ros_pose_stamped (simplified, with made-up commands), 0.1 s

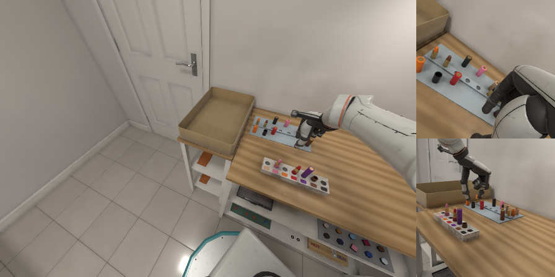R 586 230 121, 0 -1 -100, 94 34 -1, 24, tips 21 35 177, 21 99 178, 9 61 105, -14 57 94, -30 56 84. Base. Camera -5 213 611, 46 47 -75, 72 -70 0
pose: {position: {x: 0.5859, y: 0.2302, z: 0.1214}, orientation: {x: 0.576, y: 0.817, z: -0.006, w: 0.003}}
gripper: {position: 0.0243}
thumb: {thumb_x: 0.0214, thumb_y: 0.0346, thumb_z: 0.1767}
index: {index_x: 0.0215, index_y: 0.0990, index_z: 0.1781}
middle: {middle_x: 0.0091, middle_y: 0.0614, middle_z: 0.1049}
ring: {ring_x: -0.0141, ring_y: 0.0571, ring_z: 0.0941}
little: {little_x: -0.0303, little_y: 0.0558, little_z: 0.0841}
base: {forward: 0.0000, left: 0.0000, turn_left: 0.000}

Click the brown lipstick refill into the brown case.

pose: {position: {x: 0.6106, y: 0.2810, z: 0.1138}, orientation: {x: 0.562, y: 0.827, z: 0.002, w: 0.003}}
gripper: {position: 0.0237}
thumb: {thumb_x: 0.0215, thumb_y: 0.0347, thumb_z: 0.1767}
index: {index_x: 0.0211, index_y: 0.0988, index_z: 0.1779}
middle: {middle_x: 0.0088, middle_y: 0.0617, middle_z: 0.1055}
ring: {ring_x: -0.0143, ring_y: 0.0575, ring_z: 0.0933}
little: {little_x: -0.0305, little_y: 0.0564, little_z: 0.0836}
base: {forward: 0.0000, left: -0.0001, turn_left: 0.000}
